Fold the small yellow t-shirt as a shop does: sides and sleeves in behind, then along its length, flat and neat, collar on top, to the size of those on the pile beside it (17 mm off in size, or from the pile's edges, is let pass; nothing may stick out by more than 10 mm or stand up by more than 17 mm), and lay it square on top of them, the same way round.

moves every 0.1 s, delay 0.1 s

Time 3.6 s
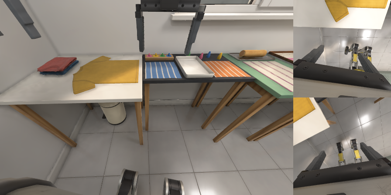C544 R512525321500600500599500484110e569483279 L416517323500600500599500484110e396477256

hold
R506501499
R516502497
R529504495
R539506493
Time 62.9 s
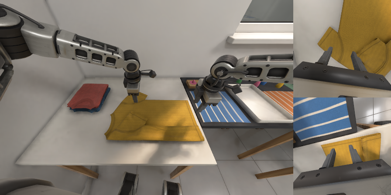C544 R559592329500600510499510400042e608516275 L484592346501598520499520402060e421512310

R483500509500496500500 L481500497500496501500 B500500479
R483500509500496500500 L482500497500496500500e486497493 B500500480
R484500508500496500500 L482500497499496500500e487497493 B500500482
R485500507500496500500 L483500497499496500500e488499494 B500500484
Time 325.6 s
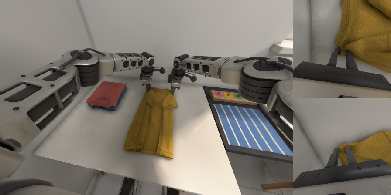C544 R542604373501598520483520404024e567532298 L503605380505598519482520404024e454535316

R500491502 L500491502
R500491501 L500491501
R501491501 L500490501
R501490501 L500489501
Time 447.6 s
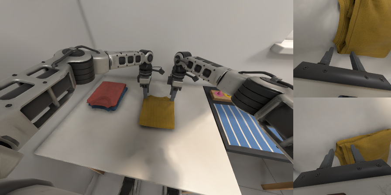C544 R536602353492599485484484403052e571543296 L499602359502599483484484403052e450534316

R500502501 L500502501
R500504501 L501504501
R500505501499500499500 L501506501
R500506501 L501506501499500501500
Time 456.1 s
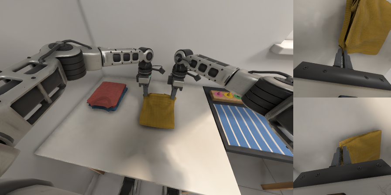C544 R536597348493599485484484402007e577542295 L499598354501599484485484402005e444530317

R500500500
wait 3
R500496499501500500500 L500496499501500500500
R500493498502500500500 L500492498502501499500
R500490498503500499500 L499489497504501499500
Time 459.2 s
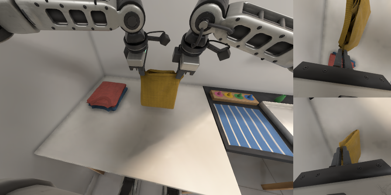C544 R532554339501592540485540410007e595522287 L495554345509592539486540410005e420503306

R497487497506500499500 L497487498506500500500
R497488498506500499500 L497488498506500499500
R497488498505500499500 L497489498506500499500
R498490498505500499500 L498489498505500499500
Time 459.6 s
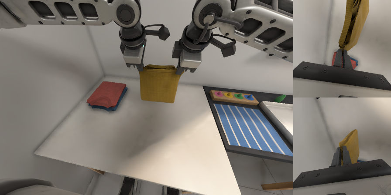C544 R531549337502587549486548414007e595520286 L494549344510588547486548413005e417500304

R498491499504500499500 L499491498504500499500
R499495500 L499495500
R500498500501500500500
R500500500
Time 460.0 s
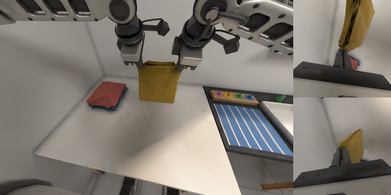C544 R530546337503585552486552416007e595519286 L493546343511585551487552416005e416500303

hold
hold
hold
hold
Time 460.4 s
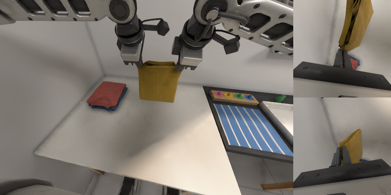C544 R530546337503585553486552416007e595519286 L493546343511585551487552416005e416500303

hold
hold
hold
hold
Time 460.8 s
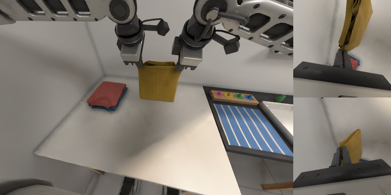C544 R530546337503585553486552416007e594519286 L493546343511585551487552416005e416500303

hold
R502500500 L501500500501501500500 B499500502
L502500500 B499500504
R502500499 L502499500 B500500506
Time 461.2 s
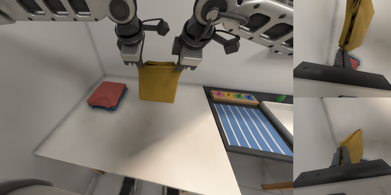C544 R531546337503585552486552416007e595519286 L494546343511585551486552416005e416500303

R503500499500501500500 L503499501500501500500 B500500508
R505500499500502500500 L505500501 B500500511
R506499498 L507500500500501500500 B499500513
R508499498500502500500 L509500501500502500500 B499500515
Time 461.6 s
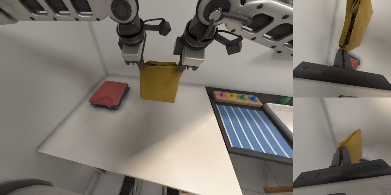C544 R532546337504585552485552416007e596519286 L495546343511585551485552416005e418500303

R510500498500503500500 L511500501500503500500 B499500517
R512500498500503500500 L512500501501503500500 B500500519
R513500497500503500500 L513500501501503500500e510496502 B500500520
R514500496500503500500 L515500501500503500500 B499500521
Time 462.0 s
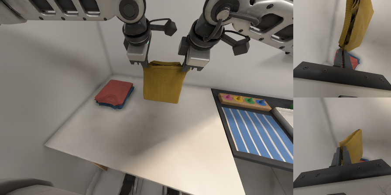C544 R537546336505585552481552417007e599519284 L500546344513585551481553417005e421499304

R515500495501504500500 L516500500500504500500 B499500522
R516500494500504500500 L518500499500504500500 B499500523
R517500494500504500500 L519500500500504500500 B499500523
R518500494500504500500 L519500499501504500500 B499500524
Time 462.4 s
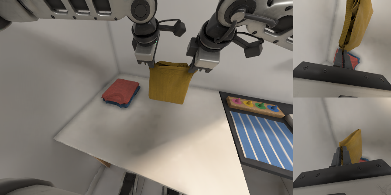C544 R543546333508585552477552418007e603520280 L507546344516585549477552418005e427499306

R517500493500505500500 L519499498501505499500 B499500524
R517500493500505500500 L519499499500505499500 B499500524
R518500493500505499500 L520500499500505500500 B499500523
R518500492500504499500 L520500498500505500500 B499500522
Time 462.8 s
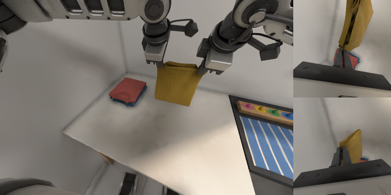C544 R551546331512585551471552420007e608520276 L516546344520585548471552420005e433499308

R517500492500504500500 L519500497501504500500e515497501 B499500522
R516499492500504500500 L518500497501504500500e514497500 B499500521
R516499493500505500500 L518500497500504500500 B499500519
R515500493500504500500 L518500497500504499500 B499500517
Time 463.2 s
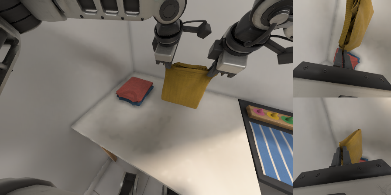C544 R558546327515585550466552422007e612521272 L524546342522585547466552422005e440499309

R514500492500504500500 L516499497500504499500 B500500516
R513500492500504500500 L514499497500504500500 B500500514
R511500494500503500500 L513500497500503500500 B500500512
R510500494500502500500 L512500497501502500500 B499500510
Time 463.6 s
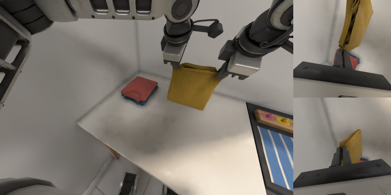C544 R564545324518585549461552424007e616521267 L531546341525585545462552424005e445499309

R509500494500502500500 L510500498501502500500 B499500508
R507500495500502499500 L508500498500502500500 B500500505
R506500497500502499500 L507500498500502500500
R506500498500502500500 L507500499500502500500 B500500501
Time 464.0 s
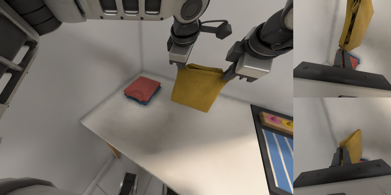C544 R567546322520585548459552425007e618522264 L535546340527585545459552425005e448500310

R506499498 L507500500 B498500502
R505499501501501500500 L505500503 B495500504
R504500505 L504500506501501500500 B493500505
R504500507500501500500 L505499508 B491500507
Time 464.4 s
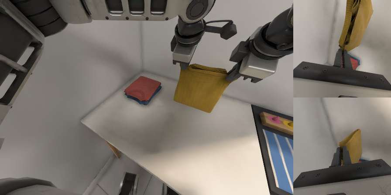C544 R570545322521585549458552426007e618522263 L537546341527585544458552426005e450500309

R505500508500501500500 L506500509500501500500 B489500509
R506500509500501500500 L507500510500502499500 B488500510
R508500509500502500500 L509499511 B487500511
R509500510500502500500 L511500512501502500500e511501499 B485500512
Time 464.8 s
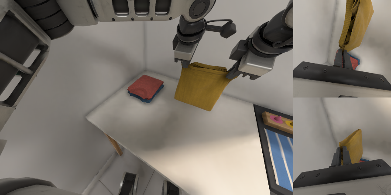C544 R572546326521585548456552427007e618523263 L540546345529585544457552427005e453502310

R510500510501502500500 L512500512501502500500 B484499513
R510499509501502500500 L512499512501502500500 B484499513
R511500509500502499500 L513500512500502500500 B485500512
R512500509500503499500 L513500511500503500500 B485500512
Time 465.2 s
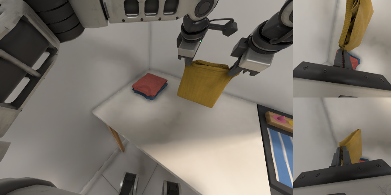C544 R576545330523585547454552428007e618523263 L545546350529585543454552428005e459504309

R511500508 L512500510 B485500512
R511500506500502500500 L512499510501502499500 B486500512
R511500505500503500500 L512499508500502499500 B488500510
R510500505 L511500507500502500500 B489500509
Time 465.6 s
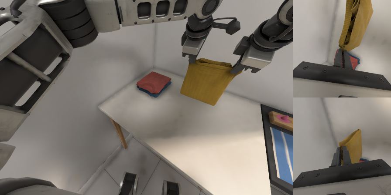C544 R581546333525585546452552430007e618523263 L550546355531585542452553430005e465506309

R509500503501502500500 L512501505501502500500 B491500507
R508499501 L510500503501502500500 B493500506
R507499501500501500500 L507500503 B495500504
R505500500500501500500 L506500501500501500500
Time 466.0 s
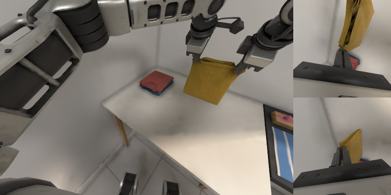C544 R585545334526585546450553431007e619524262 L555546356532585541450552431005e470508308

R504500498 L505500499
R503500498500501500500 L504500499500501500500
R502500498 L502500499
L501499499
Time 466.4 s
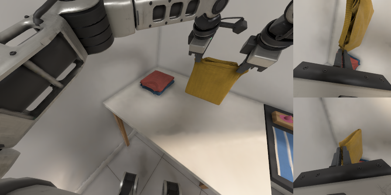C544 R587546334526585545449552432007e620524261 L557546356533585541449552432005e472508308

hold
hold
hold
L500500500
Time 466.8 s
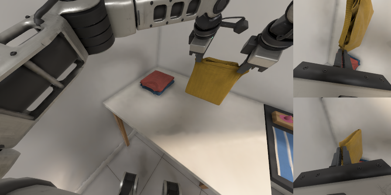C544 R587546333526585545449552432007e620524261 L557546356533585541449552432005e472508308

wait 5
R497500503501500499500 L497499503501500499500
R494499506503500499500 L494499507503500499500
R492499508503500499500 L492499509503500499500
R492499509504500498500 L492499509504500499500
R492499510504500498500 L491499510504499498500
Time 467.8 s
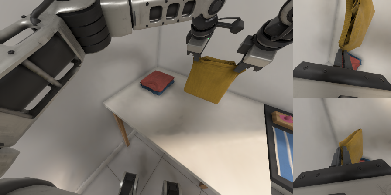C544 R584545336528583548450555434007e618524263 L554545359534583544450555434005e468508309

R491499511504499498500 L491499511504499498500
R490499512504499498500 L490499513504499499500
R489499513505499498500 L490499513505499499500
R489499513505499499500 L489499513505499498500
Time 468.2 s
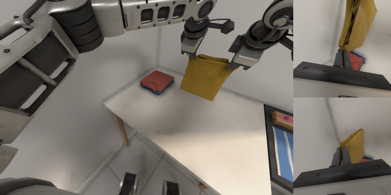C544 R580545341529579553452561437007e616524267 L550545364535580549452560436005e464508311

R489499513504499499500 L489499513505499498500
R489499514505499498500 L488500515505499498500
R488499515505499498500 L488500516505499498500
R488500516505499498500 L487500516505499498500
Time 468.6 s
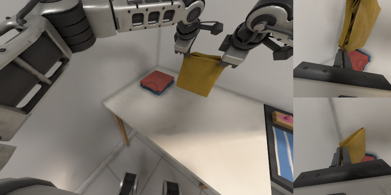C544 R575545347530575559454566440007e612524272 L545545370536575555454566440005e458509312

R488500516505499498500 L487499516505498499500
R487499516505499498500 L488499516505498499500e491499501
R487499516504499498500 L488499517505498498500e491499501
R487500517504498498500 L487499517505499498500
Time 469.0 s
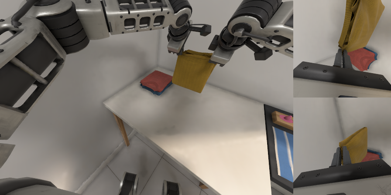C544 R570544354531570564457571444007e608524277 L540545377536570561457571444005e454509313

R487500517504498499500 L487500518504499499500
R487499517504499499500 L487500518504498499500
R488500518504499499500 L487500518504498499500
R487500518504498499500 L487500518504498499500
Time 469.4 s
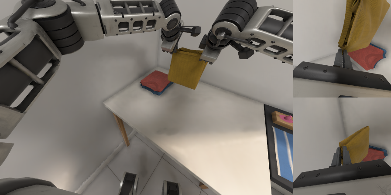C544 R564544361531566569459575447007e602524282 L534545384536566566459575447005e451511314

R487500518504498499500 L487501518504498499500
R487500518504498499500 L488501518504498499500
R488501518504499499500 L487501519503499499500
R489502517503499499500 L488501518503499499500
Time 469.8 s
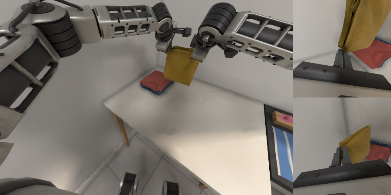C544 R559545369530561573462578450007e597525286 L529545392535562570462578450005e449513314

R489502517503498499500 L489502517503498499500
R489502517503498499500 L489502518504498499500
R489502517503498499500 L489502518503498499500
R489502517503499499500 L489502517503499499500
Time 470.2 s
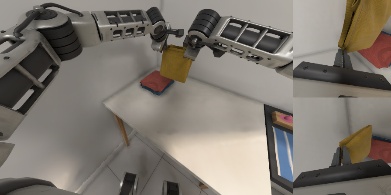C544 R554546376529558576464580453007e591526289 L524546400534558574464580453005e448516315

R490502517503499499500 L490502516503499499500
R491503516503498500500 L490503517503498499500
R491503515 L491503516
R491503515502499500500 L492503515502499500500
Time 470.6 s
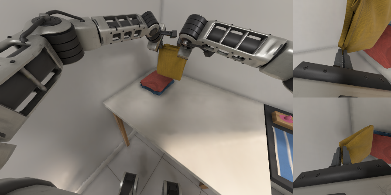C544 R550547384528555579465582455007e586527292 L520547407533555576466582455005e449518315

R492502514502499499500 L492502514502499500500
R493503513502499499500 L492503514502499500500
R493502513502499500500 L493503513502499500500
R493502512502499500500 L493503512
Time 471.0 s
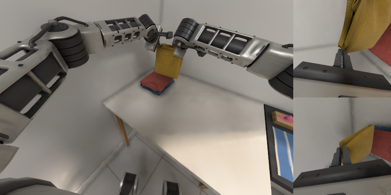C544 R546548390528553580466584456007e580528294 L516549413532554578466583456005e451521316

R494502511 L494502511501499499500
R495503510501499500500 L495502510501498499500
R495502508 L495502509
R497501505501499500500 L497501506
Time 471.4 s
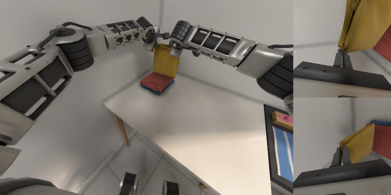C544 R544549394526552581467584457007e576528296 L514550417531553579467584457005e454523316

hold
hold
hold
hold
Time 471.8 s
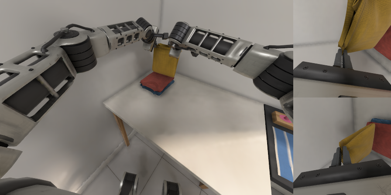C544 R543550395526551582467584458007e576528296 L513550418531553579467584457005e454523316

hold
R501499500 L500499500
L500498501
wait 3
L500500500
hold
hold
